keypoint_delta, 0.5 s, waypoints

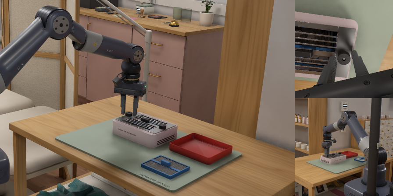R -32 607 1737, 0 100 1, -96 0 27, 34. Camera 688, 2 30 95, 100 -6 0

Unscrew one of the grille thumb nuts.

R501500501467501508532501489
